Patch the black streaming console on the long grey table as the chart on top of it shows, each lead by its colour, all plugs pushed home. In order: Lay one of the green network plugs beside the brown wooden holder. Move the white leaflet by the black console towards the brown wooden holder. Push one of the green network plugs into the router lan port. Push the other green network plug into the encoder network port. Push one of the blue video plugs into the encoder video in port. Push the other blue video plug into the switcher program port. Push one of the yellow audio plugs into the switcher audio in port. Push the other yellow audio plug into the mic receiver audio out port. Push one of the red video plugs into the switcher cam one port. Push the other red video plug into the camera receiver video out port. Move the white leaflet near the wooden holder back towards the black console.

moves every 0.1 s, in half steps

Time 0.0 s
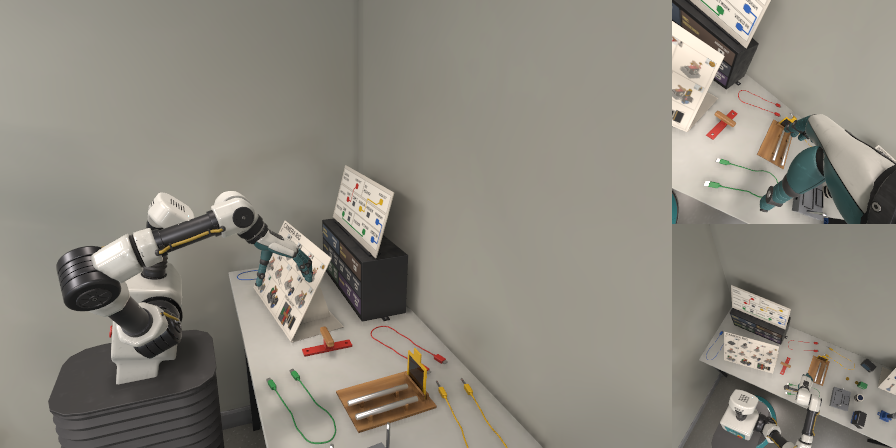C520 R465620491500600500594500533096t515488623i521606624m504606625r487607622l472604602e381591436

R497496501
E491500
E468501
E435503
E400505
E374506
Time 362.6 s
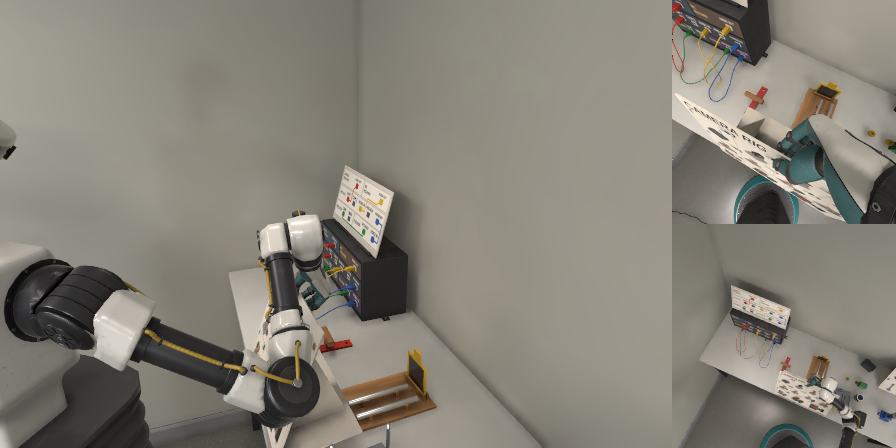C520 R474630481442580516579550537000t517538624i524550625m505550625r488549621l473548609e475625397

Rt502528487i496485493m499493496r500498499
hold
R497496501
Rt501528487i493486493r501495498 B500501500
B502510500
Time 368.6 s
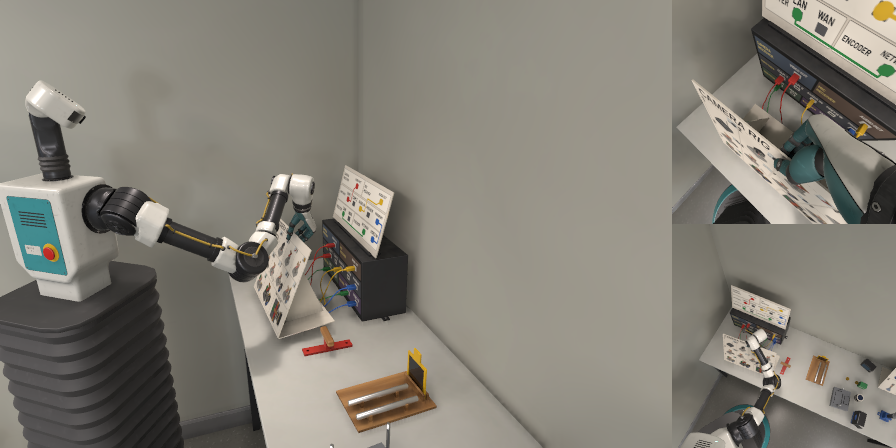C520 R458640606439579503569550553000t515539624i517552625m503549625r488546620l473549609e434625528

R515530501499498497500
R515520506
R518514510500500500500
R517508511
R514506508
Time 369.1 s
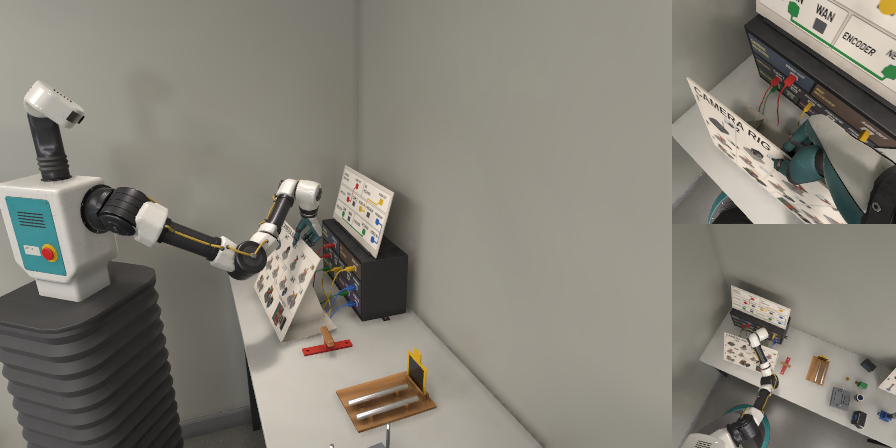C520 R463644607440580503569550553000t515538624i517551625m504549624r488546620l473549609e432626532

R506504506t500527488m501494496
hold
hold
R499496502
hold
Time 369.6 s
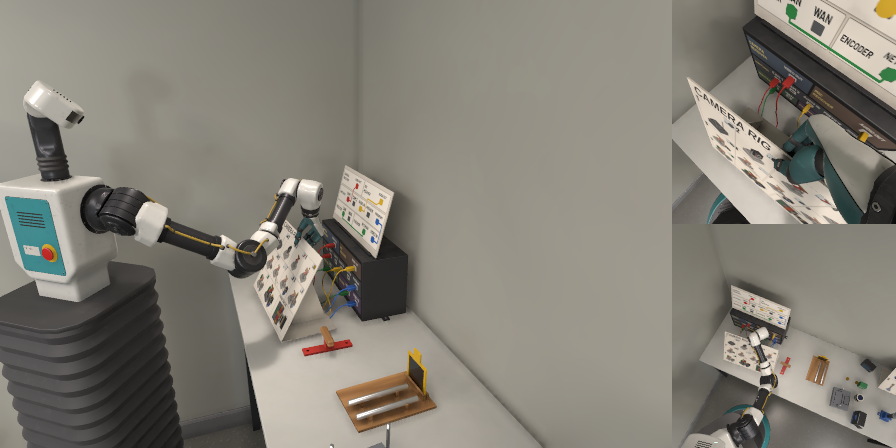C520 R464643608440580503569550553000t515538624i517551625m504549624r488546620l473549609e432625533

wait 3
R498496499
hold
R497496501t500527487i503484493m501494497r499500500
hold
R498496499
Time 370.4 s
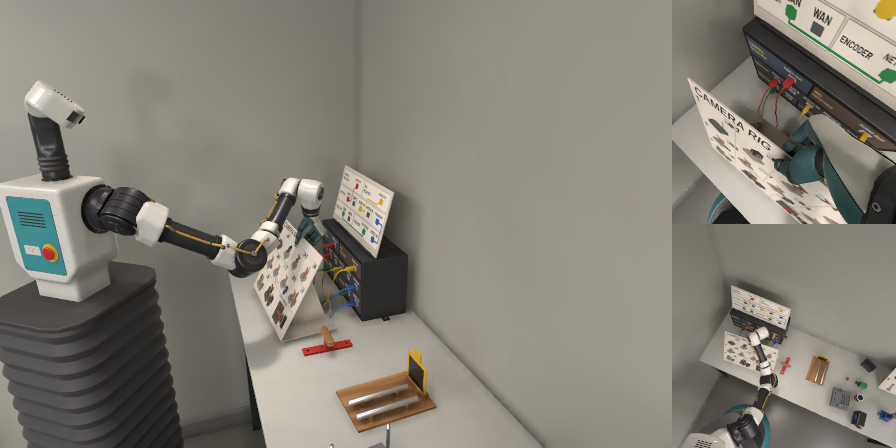C520 R464643608440580503569550553000t515539624i517551625m504549624r487546621l473549609e432625533

R498496499
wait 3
Rt499514495i503490496m500497498
Rt501500500i500499500m500499500
Rt500498500i499502500m500502500r500502500l500502500
Rt499497500i498504500m500504500r500505500l500505500
Rt499491499i499513499m500515501r499517501l499511500
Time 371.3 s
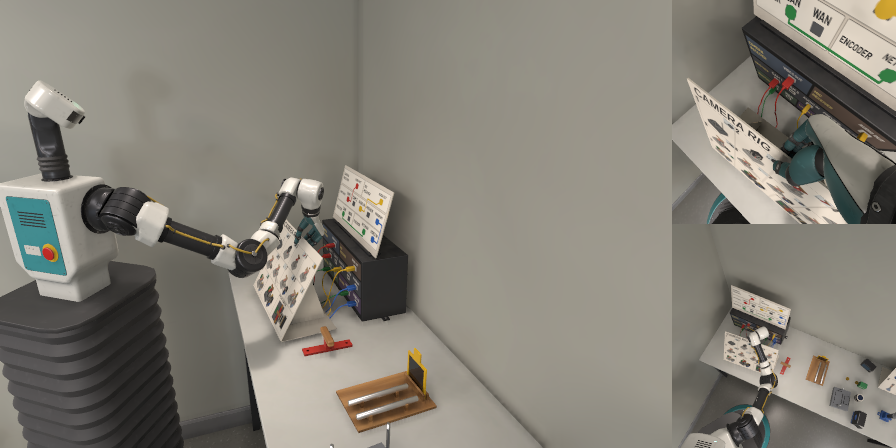C520 R464643608440580503569550553003t515535625i517553625m504551624r487548620l473551609e432625533

Rt500478499i500519500m500525502r498527501l500527500
Rt501473498i501518500m500524501r500523501l499526500
Rt501477497i503515500m500514499r501513500l500517500
Rt500496500r501508500l500508499
Rt499506501i503504500
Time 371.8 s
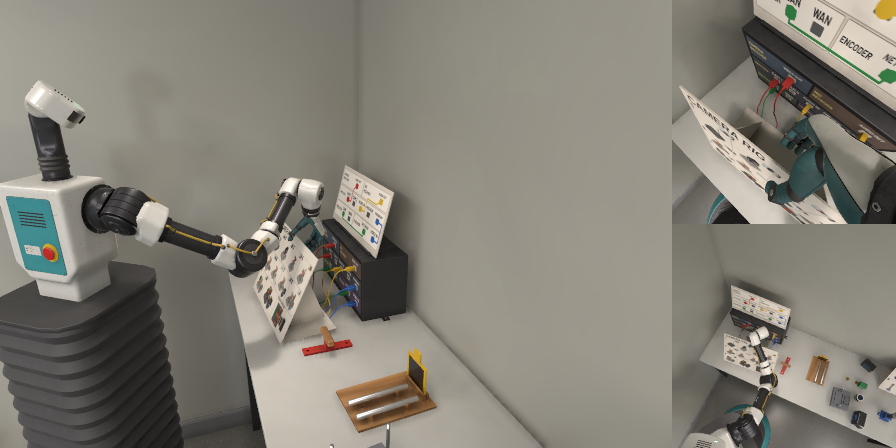C520 R465643608440580503569550553058t515505623i519578625m504579625r487577622l472580609e432625534

Rt500509501m500501500
hold
Rt500502500
hold
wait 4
R501496498
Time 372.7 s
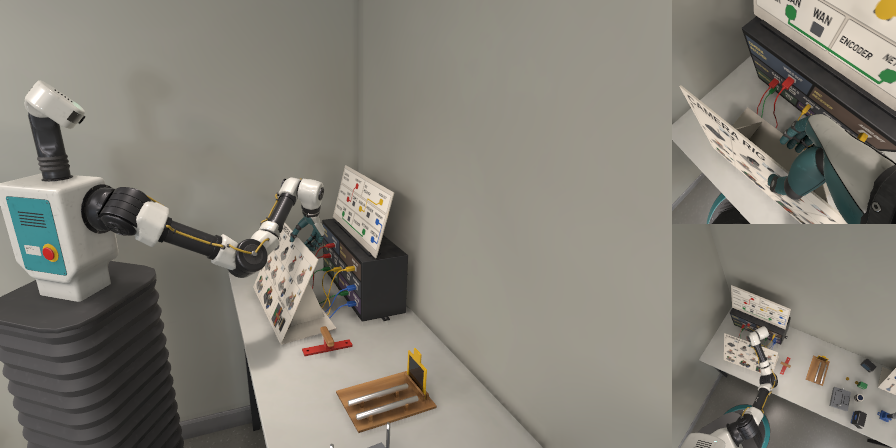C520 R465643608440580503569550553050t515514624i521579625m504579625r487580622l472582609e432625534

R509492500
R524476502499500497500
R541452500500500496500
R553428495504500489500
R557412483507500479500
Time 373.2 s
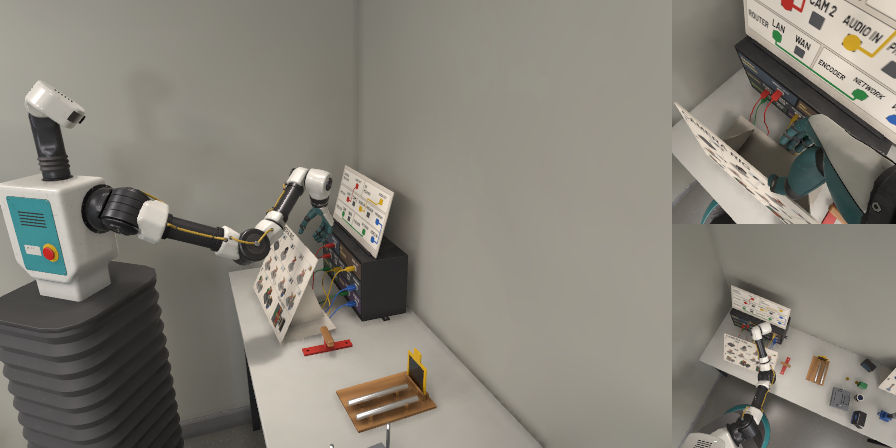C520 R475633608444583504571546553050t515514624i521579625m504579625r487580622l472582609e434619539

R555404475508502468500
R550400471511502463500
R545400468510502460500
R540398465510502460500
R533400465510502462500
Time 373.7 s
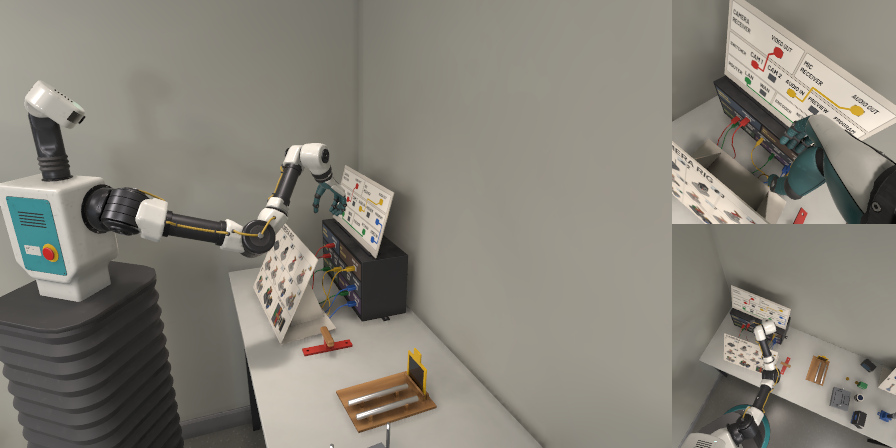C520 R489609601474596513582515555050t515514624i521579625m504579625r487580622l472582609e439611535

R528402465510502462500
R521418470507502467500
R511440476504502477500
R505464487502500488500
R501482494501500494500
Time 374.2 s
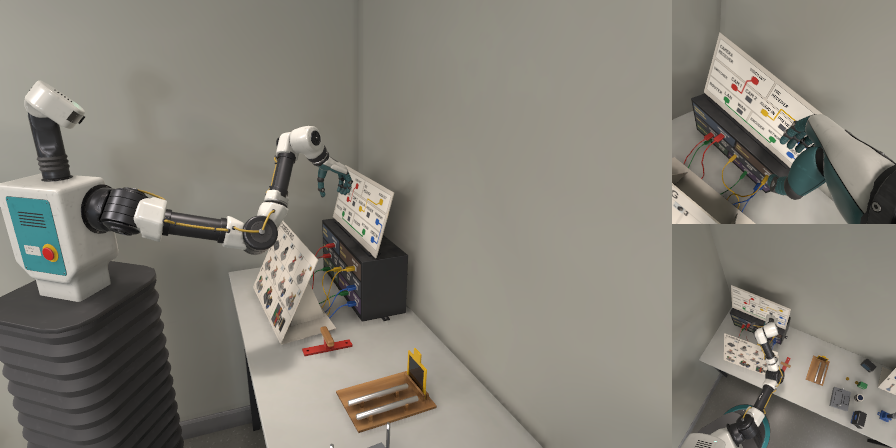C520 R494594595495598517584495554050t515514624i521579625m504579625r487580622l472582609e442606530

hold
hold
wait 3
R495496497
hold
hold
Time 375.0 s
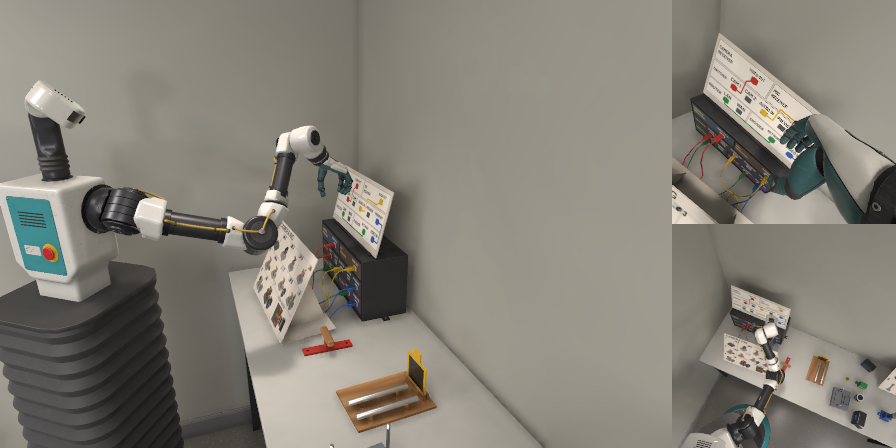C520 R494594595495598517584495554050t515514624i521579625m504579625r487580622l472582609e442606529

hold
hold
hold
hold
hold
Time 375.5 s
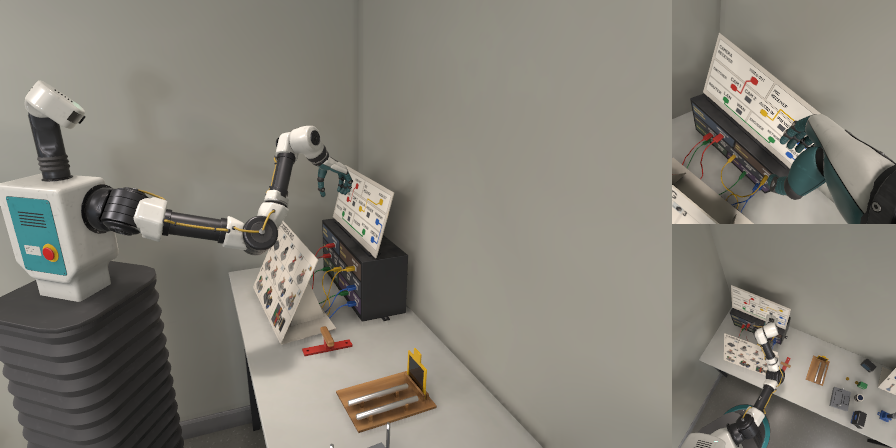C520 R494594595495598517584495554050t515514624i521579625m504579625r487580622l472582609e442606529

hold
hold
hold
hold
hold
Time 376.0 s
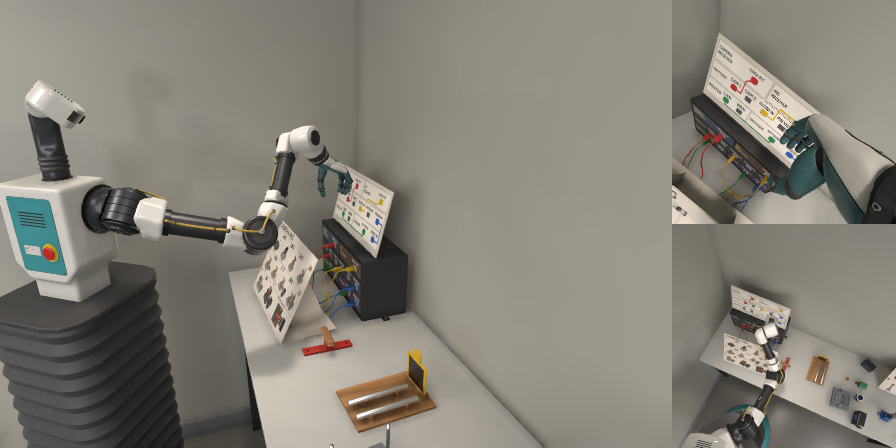C520 R494594595495598517584495554050t515514624i521579625m504579625r487580622l472582609e443606529

done
